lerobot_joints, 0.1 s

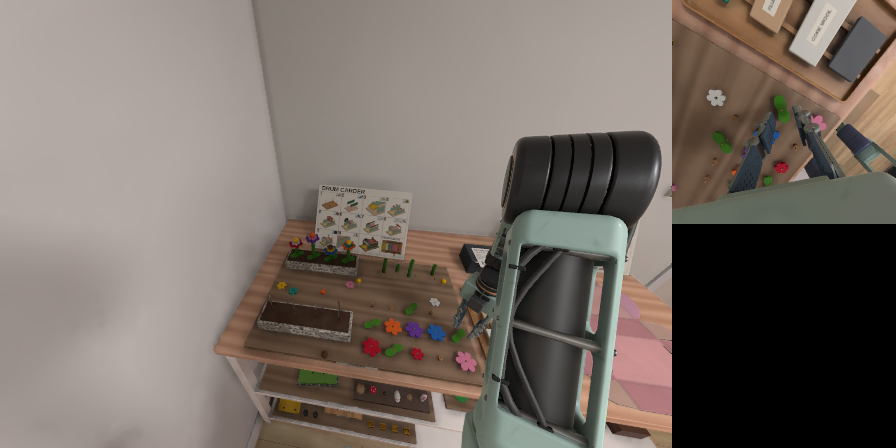R joints 0 33 -21 114 19 37 7, 453 -134 83, -1 0 -100, -64 -77 1, 33. Torso joints 387. Base. Camera 6 155 720, 79 19 -58, 23 -97 0
{"j1.pos": 0.2, "j2.pos": 33.3, "j3.pos": -21.1, "j4.pos": 113.5, "j5.pos": 18.8, "j6.pos": 36.9, "j7.pos": 6.7, "grip.pos": 24, "t1.pos": 387.0, "forward.pos": 0.0, "left.pos": 0.0, "turn_left.pos": 0.0}

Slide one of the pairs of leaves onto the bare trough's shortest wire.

{"j1.pos": 1.2, "j2.pos": 34.3, "j3.pos": -20.0, "j4.pos": 114.1, "j5.pos": 19.8, "j6.pos": 34.8, "j7.pos": 5.6, "grip.pos": 24, "t1.pos": 387.0, "forward.pos": 0.0, "left.pos": 0.0, "turn_left.pos": 0.0}
